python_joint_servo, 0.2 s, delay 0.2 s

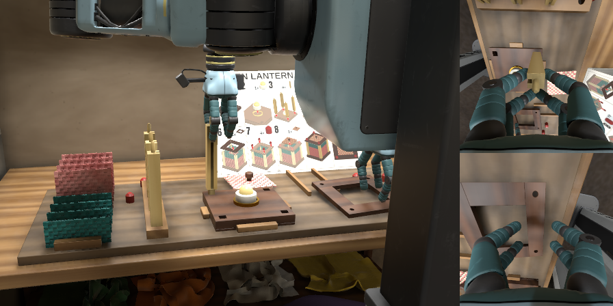R joints 102 34 -128 123 -101 58 79, 350 -114 69, 2 0 -100, -98 -19 -2, 46, tips 19 -31 131, 19 31 131, -19 31 131, -19 -31 131. L joints 93 56 -97 112 89 -85 -119, 443 214 177, 0 1 -100, 100 8 0, 16, tips 18 16 131, 19 -17 131, -19 -7 127, -19 6 127. Torso joints 733. Base. Camera -502 333 414, 95 -14 -28, -15 -99 0
right.servo_j([1.775, 0.592, -2.235, 2.151, -1.768, 1.018, 1.377])
right.gripper.move(0.046)
right.move_thumb(0.019, -0.031, 0.131)
right.move_index(0.019, 0.031, 0.131)
right.move_middle(-0.019, 0.031, 0.131)
right.move_ring(-0.019, -0.031, 0.131)
left.servo_j([1.622, 0.972, -1.701, 1.952, 1.558, -1.487, -2.082])
left.gripper.move(0.016)
left.move_thumb(0.018, 0.016, 0.131)
left.move_index(0.019, -0.017, 0.131)
left.move_middle(-0.019, -0.007, 0.127)
left.move_ring(-0.019, 0.006, 0.127)
torso.move(0.733)
base.move(0.000, 0.000, 0.000)

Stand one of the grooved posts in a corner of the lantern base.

left.servo_j([1.601, 0.972, -1.711, 1.951, 1.536, -1.465, -2.080])
left.gripper.move(0.001)
left.move_thumb(0.018, 0.007, 0.127)
left.move_index(0.019, -0.001, 0.125)
left.move_middle(-0.019, -0.003, 0.126)
left.move_ring(-0.019, 0.002, 0.126)
